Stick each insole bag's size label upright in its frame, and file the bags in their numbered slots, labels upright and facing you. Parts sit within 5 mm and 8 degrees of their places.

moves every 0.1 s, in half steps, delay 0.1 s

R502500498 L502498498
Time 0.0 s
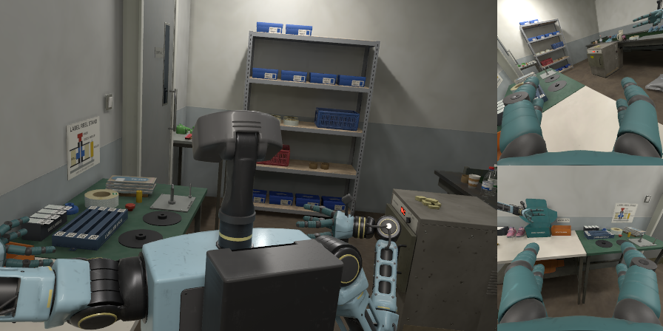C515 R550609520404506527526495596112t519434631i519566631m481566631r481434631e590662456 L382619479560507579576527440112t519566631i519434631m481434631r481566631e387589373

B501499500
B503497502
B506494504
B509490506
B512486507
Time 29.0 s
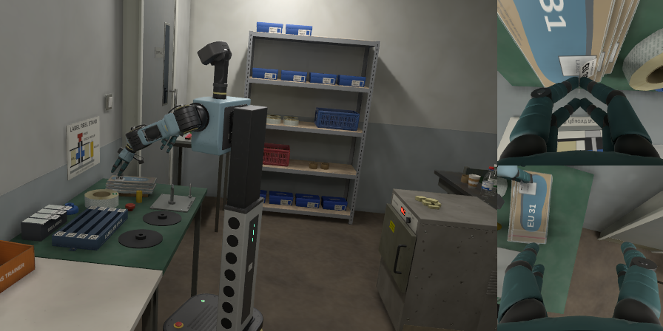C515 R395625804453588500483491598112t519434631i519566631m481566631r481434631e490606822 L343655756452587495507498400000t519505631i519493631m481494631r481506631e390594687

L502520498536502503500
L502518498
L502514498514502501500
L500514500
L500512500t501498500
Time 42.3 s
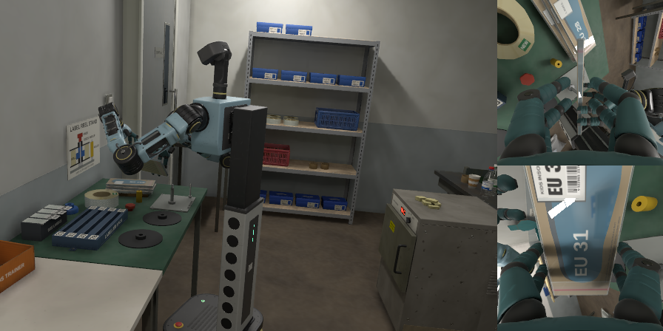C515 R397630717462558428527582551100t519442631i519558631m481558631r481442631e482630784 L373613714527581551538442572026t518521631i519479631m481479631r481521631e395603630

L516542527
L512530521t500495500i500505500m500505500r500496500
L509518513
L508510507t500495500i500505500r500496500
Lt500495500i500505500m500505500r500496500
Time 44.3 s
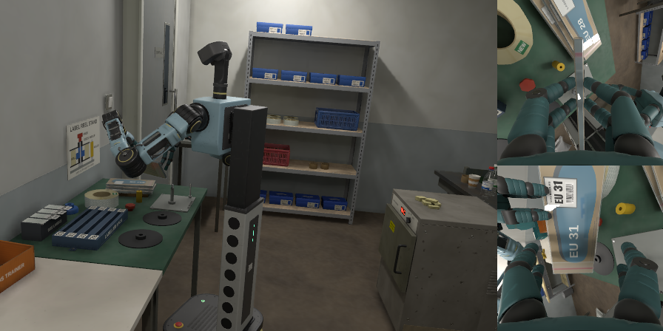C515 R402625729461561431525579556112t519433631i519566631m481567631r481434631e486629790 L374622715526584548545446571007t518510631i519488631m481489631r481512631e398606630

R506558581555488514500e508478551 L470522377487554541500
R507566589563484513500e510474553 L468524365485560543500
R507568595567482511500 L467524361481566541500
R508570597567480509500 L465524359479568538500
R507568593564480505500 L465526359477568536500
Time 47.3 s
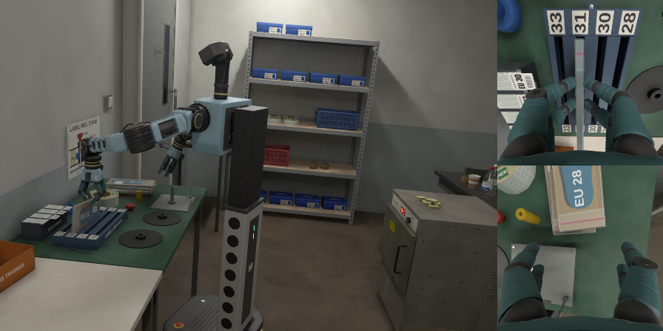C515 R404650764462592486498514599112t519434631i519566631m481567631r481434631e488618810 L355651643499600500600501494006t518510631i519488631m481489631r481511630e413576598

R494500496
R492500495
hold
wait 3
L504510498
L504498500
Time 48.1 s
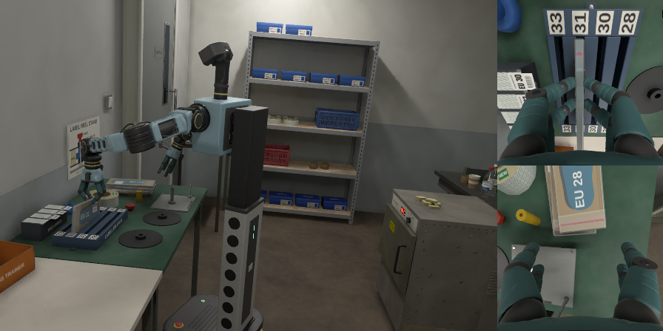C515 R403650764462592486498514599112t519434631i519566631m481567631r481434631e487619809 L355651643499600500600501494006t518510631i519488631m481489631r481511630e413576598

L502492502
L502486504
L503478508506500500500
L505474512512500501500
L507476517514498501500
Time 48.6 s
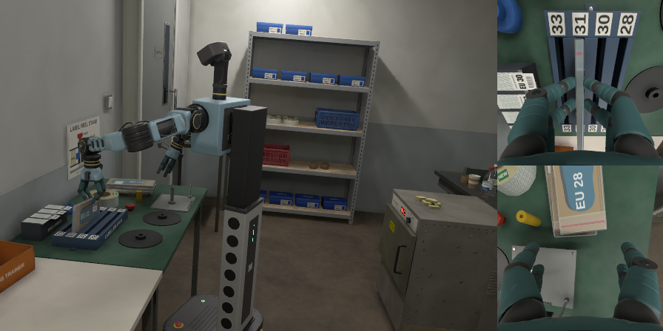C515 R402650763463592486498514599112t519434631i519566631m481567631r481434631e487619810 L355650644500600501600500494006t518511631i519488631m481489631r481511630e412573598

L505482516514498499500
L503494508514500499500
L502506498514500499500
L503520490514500499500
L503530490512500499500
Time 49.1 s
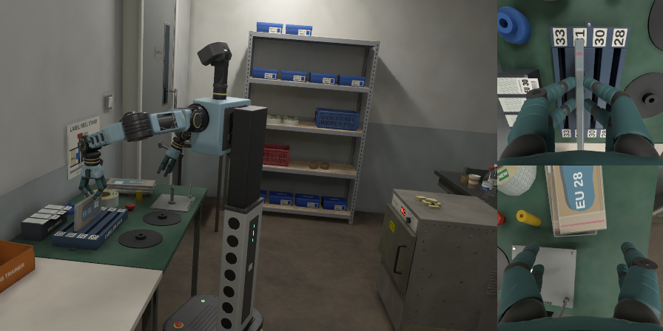C515 R402650763463592486498514599112t519434631i519566631m481567631r481434631e487619810 L355648646500599511600500494006t518511631i519488631m481489631r481511630e412565597

L502532498
L504528504
L504518506
hold
hold
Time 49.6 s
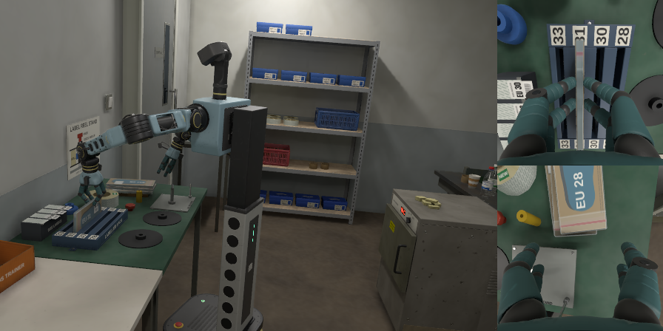C515 R402650763463592486498514599112t519434631i519566631m481567631r481434631e487618810 L355653645501599516600500494007t518511631i519488631m481489631r481511630e412568597

hold
hold
L502502498
L503502490t500491497i500513495m500513495r500489496
L503500490t500497499i500504499m500504499r500496499
L503496492t500501500i500499500m500499500r500501500
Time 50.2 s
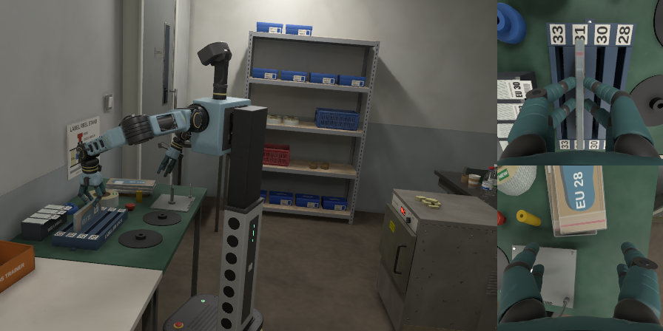C515 R403650763463592487498514599112t519434631i519566631m481567631r481434631e487618810 L355654645501599516600500494006t518511631i519488631m481489631r481511630e412567597

L502488496t500503500i500497500m500497500r500503500
L502480498t500505500i500495500m500495500r500505500e494466504
L502462500502496500500t500507499i500494499m500494499r500507500e491444507
L502450498502492500500t500506500i500495500
L498444496504480500500t500507500i500494500m500493500r500507501
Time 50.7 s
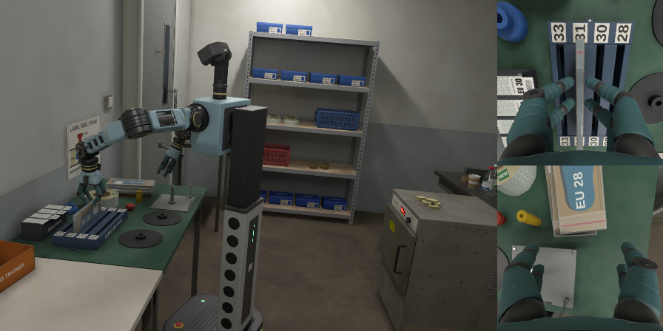C515 R402650763463592487498514599112t519434631i519566631m481567631r481434631e487618809 L355651643501599516600500494017t518516631i519483631m481484631r481516631e411561598

L495446492506464500500
L489460487508448499500
L487474483512434499500
L485484481514426497500r500501500
L483490481516422495500
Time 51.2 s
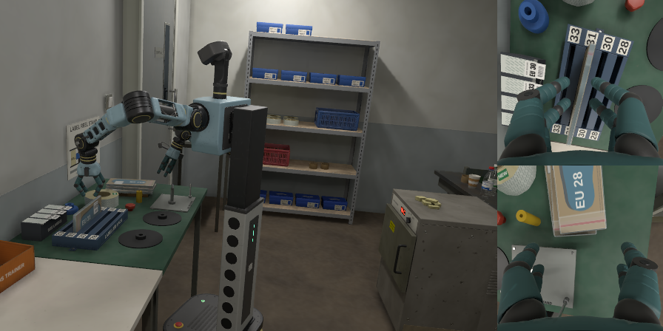C515 R403650763463592486498514599112t519434631i519566631m481567631r481434631e487618809 L353642642497598520599500516029t518523631i519478631m481477631r481523631e412548599

L483492481516422495500
L483494481519422493500
L483496481521424494500
L483496481523424492500
L483498481523424490500
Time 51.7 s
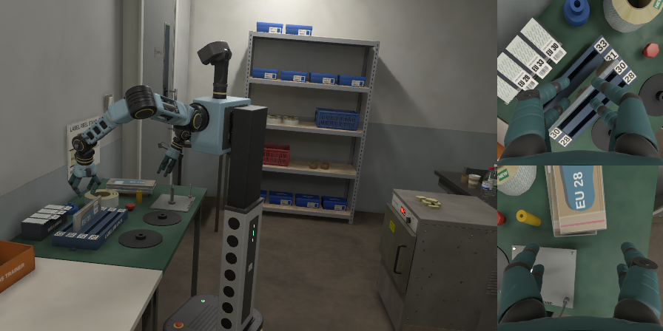C515 R403650763463592486498514599112t519434631i519566631m481567631r481434631e487618809 L349641638488595527576492565029t518523631i519477631m481477631r481523631e415544599

L484498479525424490500e504494500
L483500481527426488500e502498500
L481500480529426488500
L481502480529426486500
L481502480531428486500
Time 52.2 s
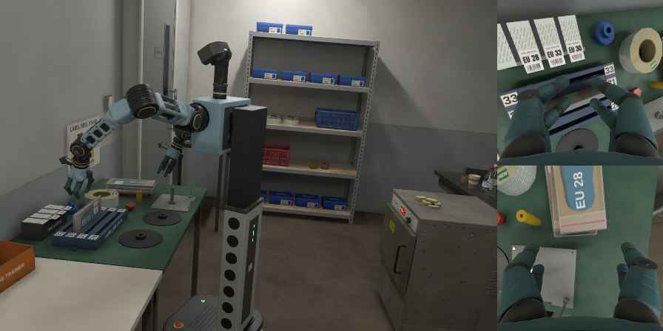C515 R403650763463592486498514599112t519434631i519566631m481567631r481434631e487618809 L345641634478591534531473591030t518523631i519477631m481477631r481523631e416544599

L483504481531428484500
L483504481533430483500e513528485
L485506481536430481500e515534483
L483506483538432481500e515540483
L483508483538432481500e511536487
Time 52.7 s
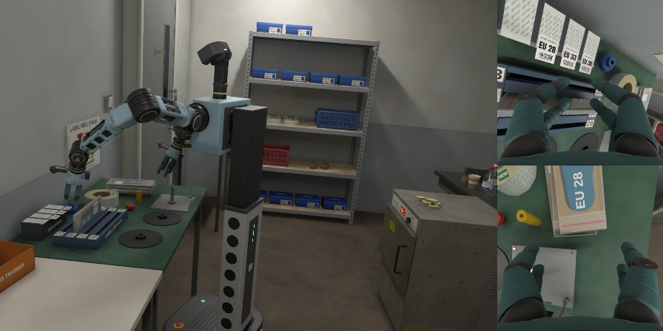C515 R403650763463592486498514599112t519434631i519566631m481567631r481434631e487618809 L340642630468585541475450583030t518523631i519477631m481477631r481523631e418548597

L483510481540434479500e513538487
L483510483540436479500e509540489
L483512483542436477500e509538491
L483512483542440477500e504532494
L483512483540444479500e500532496
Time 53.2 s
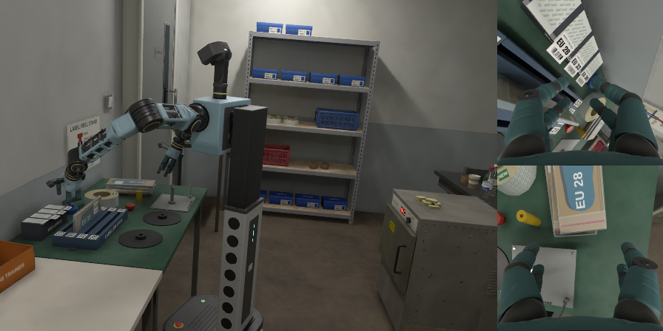C515 R403650763463592486498514599112t519434631i519566631m481567631r481434631e487618809 L336644626459578547435439544030t518523631i519477631m481477631r481523631e420555594

L487510485535452483500e502526496
L491508489527464486500
L494504494517478491500
hold
L502500500502496498500
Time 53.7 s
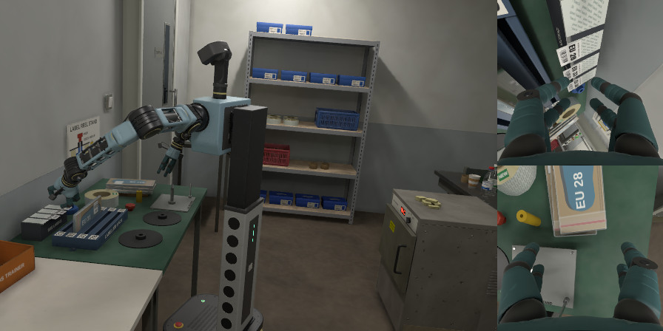C515 R403650763463592486498514599112t519434631i519566631m481567631r481434631e487618809 L333646623452572551419442506030t518523631i519477631m481477631r481523631e420560594

hold
hold
hold
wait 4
Le504510496
Le510516495
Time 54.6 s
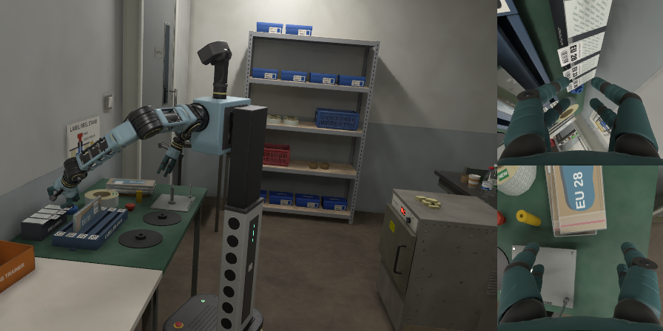C515 R403650763463592486498514599112t519434631i519566631m481567631r481434631e487618809 L333646623452572551418442504030t518523631i519477631m481477631r481523631e420560594

Re496506500 Le514522495
hold
Re498498500 Le512522495
Re500496500 Le514524495
Le516526497
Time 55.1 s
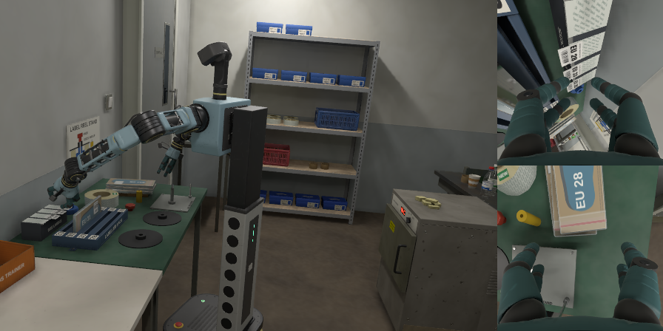C515 R403650763463592486498514599112t519434631i519566631m481567631r481434631e487619810 L333646623452572551418442504030t518523631i519477631m481477631r481523631e423564593

Re498500500 Le514528497
Re498500500 Le516530497
Le514532499
Re502500494 Le518536499
Le520540500
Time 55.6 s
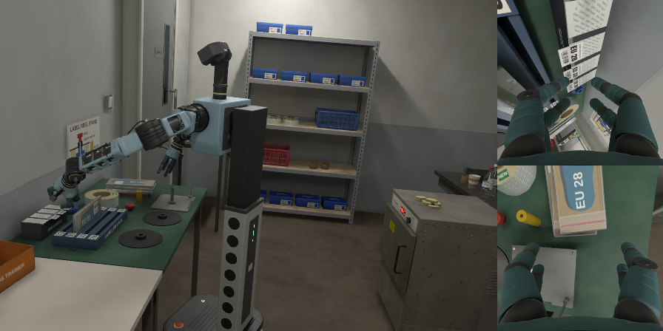C515 R402650763463592486498514599112t519434631i519566631m481567631r481434631e487618810 L333646623452572551418443504030t518523631i519477631m481477631r481523631e426570592

Le522548502
L502496500e524556504
Le523562508
Le523572514
Le523578520
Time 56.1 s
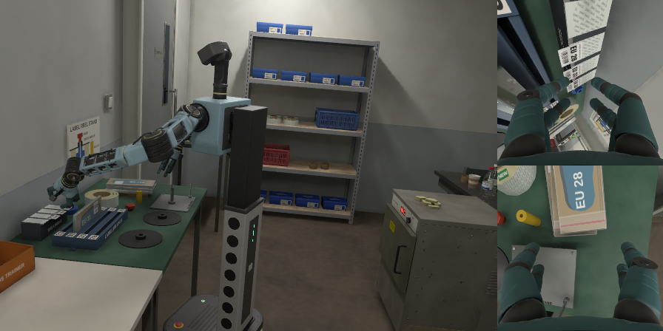C515 R403650763463592486498514599112t519434631i519566631m481567631r481434631e487618809 L333646623452572551418442504030t518523631i519477631m481477631r481523631e431579592

Le520586528
L502504500e517604543
L500520502e509620563
L498538502e498612572
L496554506e488598575
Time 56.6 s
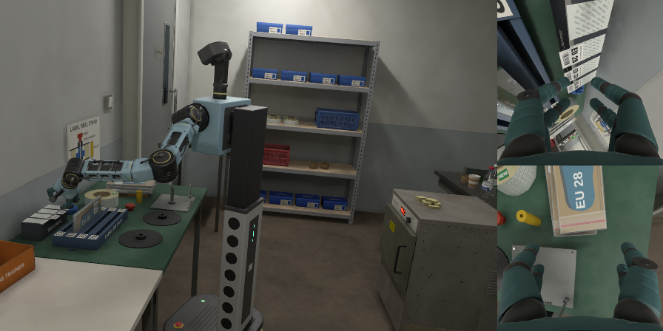C515 R403650763463592486498514599112t519434631i519566631m481567631r481434631e487618809 L333648622452571551418442504030t518523631i519477631m481477631r481523631e435598599

L494558506e483574567
L494554506e482554555
L496542504e485536541
L496530502e488522527
L498518502t500495500i500505500m500505500r500494500e491514517
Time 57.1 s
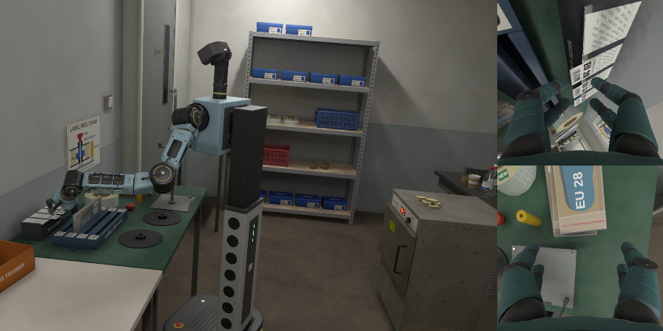C515 R402650763463592486498514599112t519434631i519566631m481567631r481434631e487618809 L331659623452571551418442504030t518523631i519477631m481477631r481523631e432614611

L498506502
L498498500t500495500i500505500m500505500r500494500
L498494500t500495500i500506500m500505500r500494500
L500492500t500495500i500505500m500505500r500494500
L502492500t500495500i500505500m500505500r500494500
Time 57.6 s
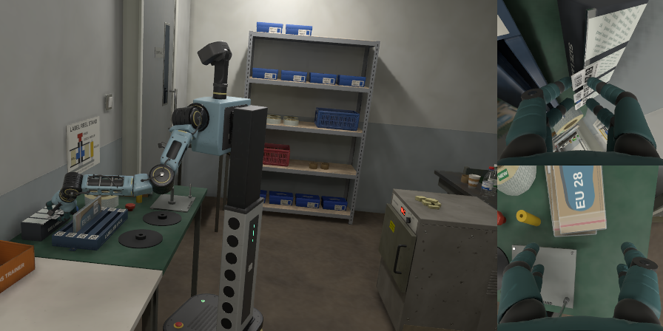C515 R403650763463592486498514599112t519434631i519566631m481567631r481434631e487618809 L330660623452571551418442504017t518516631i519484631m481483631r481516631e431615614

L504492500t500495500i500506500m500505500r500494500
L506494500t500495500i500506500m500505500r500494500
L506494500t500495500i500506500m500505500r500494500
Lt500495500i500506500m500505500r500494500
Lt500495500i500505500m500505500
